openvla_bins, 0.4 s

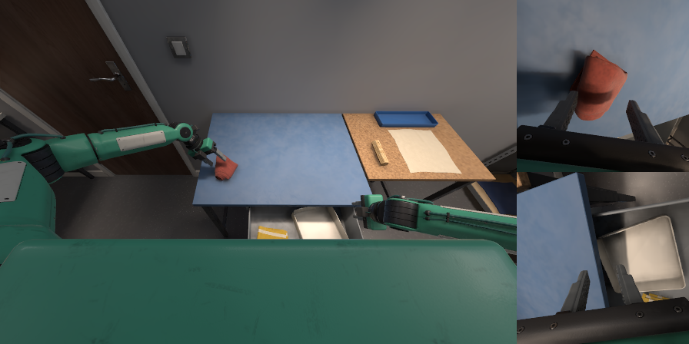R 380 148 668, -1 17 99, 1 99 -17, 39. L -191 -51 796, 48 48 73, 88 -26 -41, 69. Base. Head 0 57. Camera 907, 0 -54 -84

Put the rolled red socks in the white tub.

129 128 128 128 128 128 89 165 122 120 128 39 184 243 128 128 128 128 128
